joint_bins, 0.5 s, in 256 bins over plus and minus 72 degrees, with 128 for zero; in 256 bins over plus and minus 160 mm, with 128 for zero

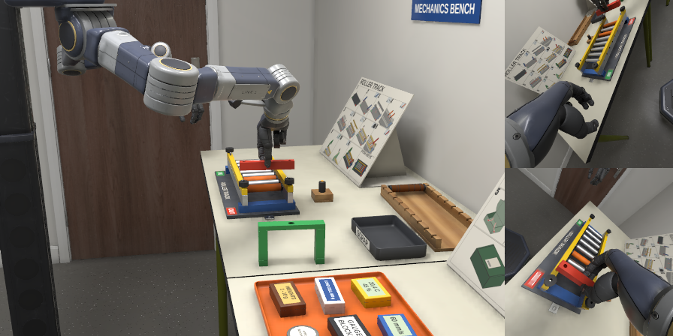R joints 60 73 -93 81 107 -66 -66, 486 -224 134, 0 0 -100, 19 98 0, 13, tips 16 32 124, 23 60 125, 6 59 125, -10 41 57, -22 42 51. L joints 92 68 -95 105 91 -62 -41, 400 300 153, -1 0 -100, -64 77 0, 30, tips 15 -25 124, 24 -69 125, 7 -69 125, -10 -40 66, -22 -39 59. Torso joints 656. Base. Camera 16 -1517 511, 30 91 -28, 95 -32 -2

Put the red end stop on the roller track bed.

127 125 125 128 125 132 128 1 127 129 128 128 128 128 128 128 128 127 129 127 128 128 128 128 128 128 128 128 128 128 79 128 128 128 128 128 128 128 128 128 128 128 128 128 128 128 128 128 128 128
